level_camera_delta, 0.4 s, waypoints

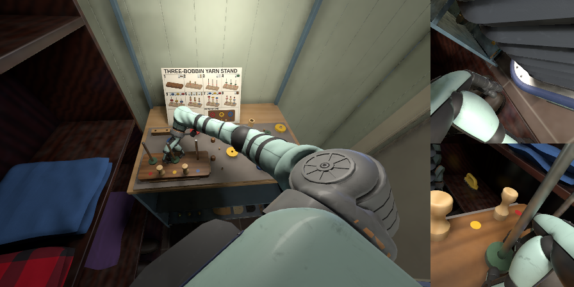R -159 577 363, 21 93 -31, -83 0 -56, 23, tips 14 15 91, 14 63 92, 5 37 53. L -211 968 -208, 4 96 -28, 13 -28 -95, 81, tips 13 10 103, 18 -89 104, 3 -90 105. Base. Head -36 48. Camera 1435, 3 77 63, 100 -4 0

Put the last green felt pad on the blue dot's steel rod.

R500493500500501500506t499496500i499504500m500500505 L500500500t500500500 B500500500
